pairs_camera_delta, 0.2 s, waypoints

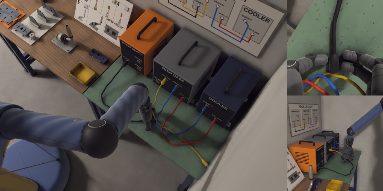R 31 140 1558, 14 44 89, -4 -90 44, 31, tips 0 -28 159, 15 26 159, -15 26 160. Base. Camera 2281, -1 -45 -90

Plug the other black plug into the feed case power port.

position x=+0 y=+1 z=+1 rotation rx=-0.2 ry=+0.2 rz=-0.1 grip=-9 thumb thumb_x=+0 thumb_y=+4 thumb_z=+0 index index_x=+0 index_y=-4 index_z=+1 middle middle_x=+0 middle_y=-4 middle_z=+0 | base forward=+0 left=+0 turn_left=+0.0
